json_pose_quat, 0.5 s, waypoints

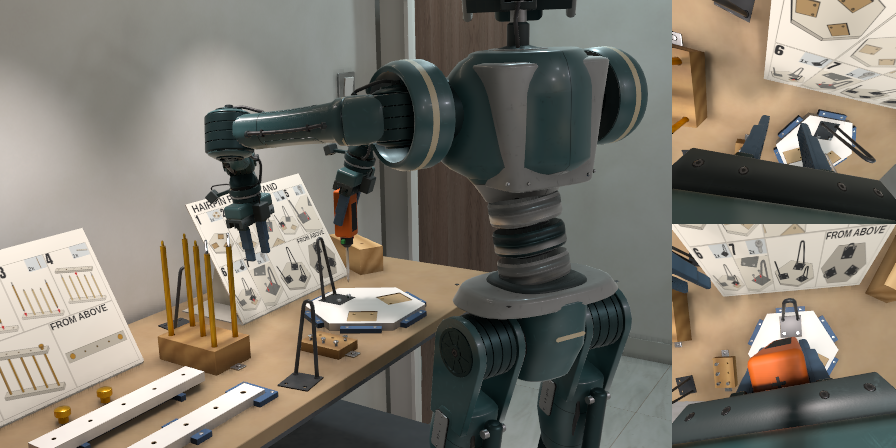R 502 106 223, 26 18 -95, 60 -80 1, 42. L 536 306 167, 0 -14 -99, 48 -87 12, 40. Base. Camera -1093 924 647, 87 -43 -24, -46 -89 -4
{"right": {"position": [0.502, 0.106, 0.223], "rotation": [0.046, -0.937, -0.311, -0.154], "gripper": 0.042}, "left": {"position": [0.536, 0.306, 0.167], "rotation": [0.066, 0.967, 0.246, -0.018], "gripper": 0.040}, "base": [0.000, 0.000, 0.000]}

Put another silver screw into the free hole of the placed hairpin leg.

{"right": {"position": [0.510, 0.133, 0.198], "rotation": [0.048, -0.930, -0.327, -0.159], "gripper": 0.032}, "left": {"position": [0.554, 0.356, 0.177], "rotation": [0.068, 0.840, 0.538, 0.021]}}
